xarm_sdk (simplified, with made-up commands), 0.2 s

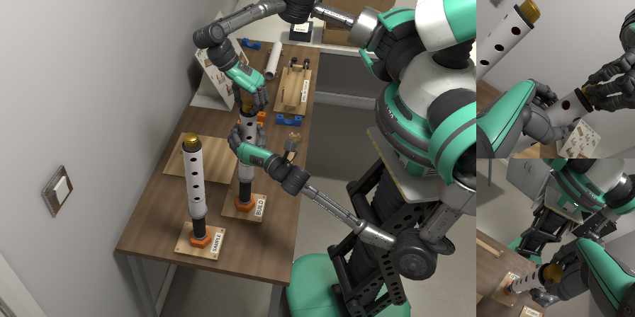R 423 -150 451, 1 -1 -100, -94 35 -1, 30, tips 15 22 125, 22 66 125, 4 67 126, -12 60 122, -28 63 109. L 429 -146 369, -5 -100 2, -100 5 0, 42, tips 15 -14 125, 21 -71 125, 4 -72 125, -12 -72 121, -28 -69 109. Base. Camera 588 718 1114, -11 -70 -70, -99 14 1
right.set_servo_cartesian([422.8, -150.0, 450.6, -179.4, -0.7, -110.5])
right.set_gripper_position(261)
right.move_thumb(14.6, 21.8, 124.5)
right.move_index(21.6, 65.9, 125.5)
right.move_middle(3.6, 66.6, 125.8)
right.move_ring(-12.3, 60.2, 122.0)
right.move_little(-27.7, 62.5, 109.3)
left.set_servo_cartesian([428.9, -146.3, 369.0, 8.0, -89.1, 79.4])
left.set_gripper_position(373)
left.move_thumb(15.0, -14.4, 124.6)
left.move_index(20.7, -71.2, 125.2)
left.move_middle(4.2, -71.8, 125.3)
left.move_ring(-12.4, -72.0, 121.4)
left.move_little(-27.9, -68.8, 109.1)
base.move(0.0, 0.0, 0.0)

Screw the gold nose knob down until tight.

right.set_servo_cartesian([421.0, -150.6, 450.3, -179.1, -0.2, -139.9])
right.set_gripper_position(120)
right.move_thumb(16.7, 44.1, 118.7)
right.move_index(20.5, 53.1, 122.5)
right.move_middle(4.7, 59.6, 122.9)
right.move_ring(-12.3, 60.0, 122.1)
right.move_little(-27.7, 62.1, 109.3)
left.set_servo_cartesian([428.1, -147.0, 368.7, 21.1, -88.9, 66.2])
left.set_gripper_position(242)
left.move_thumb(16.0, -48.4, 116.5)
left.move_index(20.3, -54.1, 120.7)
left.move_middle(4.1, -62.7, 122.8)
left.move_ring(-12.3, -67.6, 120.4)
left.move_little(-27.9, -65.9, 109.0)
base.move(0.0, 0.1, 0.0)
